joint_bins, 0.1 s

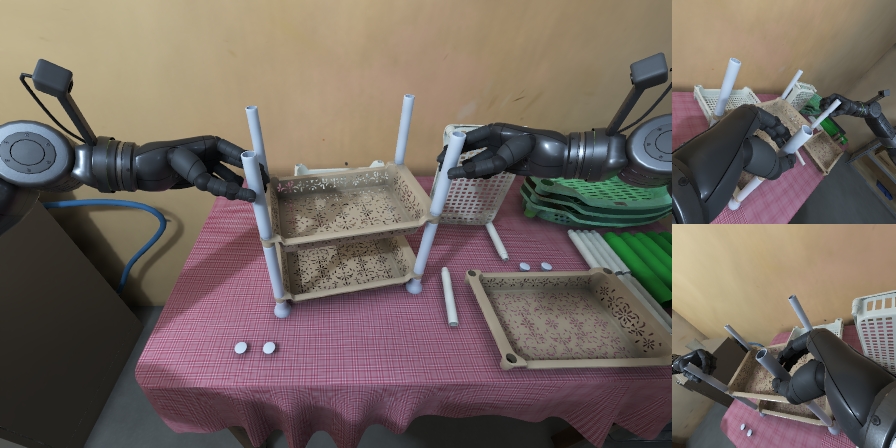R joints 90 64 -67 98 130 -42 33, 548 -168 292, -16 91 -37, 98 18 1, 14, tips 15 32 124, 24 60 125, 7 61 125, -10 40 61, -21 39 55. L joints 83 60 -57 105 125 -46 37, 495 110 292, -32 -87 -38, -94 34 0, 14, tips 15 -32 124, 24 -61 126, 7 -61 125, -9 -40 61, -21 -40 55. Torso joints 175. Base. Head 0 31. Camera 172 0 513, 75 0 -66, 0 -100 0

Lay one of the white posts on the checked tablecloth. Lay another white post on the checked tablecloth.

131 127 129 127 127 125 132 0 128 128 128 128 128 128 128 128 128 128 128 128 128 128 128 131 127 129 127 128 126 131 0 128 128 128 128 128 128 128 128 128 128 128 128 128 128 127 128 128 128 128 128 128
